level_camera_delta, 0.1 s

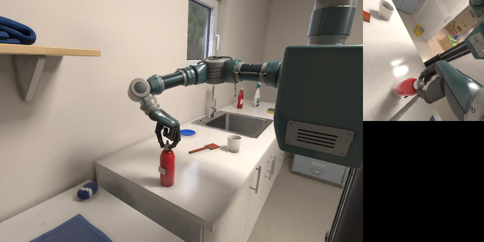R -41 297 665, 0 99 -11, 100 0 -7, 17, tips 16 26 123, 24 61 125, 6 55 124, -10 43 56, -22 42 51. Camera 1375, 1 29 96, 100 -3 0

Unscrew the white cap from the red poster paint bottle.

R499502500500500500499t500499500i501500500m500501500r500500500l500500500
